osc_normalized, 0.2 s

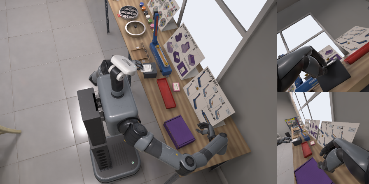R 571 -177 1024, -48 56 -67, 76 65 0, 20, tips 16 29 124, 25 64 125, 6 65 125, -14 65 121. L 373 502 882, 81 -15 -57, -56 10 -82, 2, tips 17 -35 124, 24 -54 125, 6 -55 125, -13 -52 121. Base. Camera -75 -574 2458, 20 47 -86, 96 -29 6

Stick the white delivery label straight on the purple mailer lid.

[0.000, 0.000, 0.000, 0.000, 0.000, 0.000, 0.59, 0.000, 0.000, 0.000, 0.000, 0.000, 0.000, 0.000, 0.000, 0.000, 0.000, 0.000, 0.000, 0.000, 0.000, 0.000, 0.000, 0.000, 0.000, 1.00, 0.006, -0.065, -0.027, -0.001, 0.032, -0.012, 0.000, 0.016, -0.009, 0.002, 0.008, -0.005, 0.000, 0.000, 0.000]
